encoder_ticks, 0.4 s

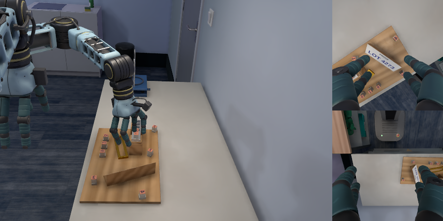R joints 116 26 -78 119 123 -98 8, 283 -33 402, 0 0 -100, 0 100 0, 112, tips 19 -66 131, 19 66 131, -19 66 131, -19 -66 131. L joints 94 52 -98 108 87 -74 111, 496 177 215, 17 -13 -98, -57 -82 1, 63, tips 19 38 131, 19 -41 131, -19 -41 131, -19 41 131. Torso joints 758. Camera 508 -535 746, 11 85 -52, 99 -8 8
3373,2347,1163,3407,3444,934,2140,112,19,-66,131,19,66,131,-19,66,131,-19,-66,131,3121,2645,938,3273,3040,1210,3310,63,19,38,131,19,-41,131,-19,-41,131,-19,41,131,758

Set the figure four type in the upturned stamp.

3373,2347,1163,3407,3444,934,2139,112,19,-66,131,19,66,131,-19,66,131,-19,-66,131,2940,2536,965,3081,3117,1450,2748,32,19,25,131,19,-23,132,-19,-23,132,-19,22,132,758
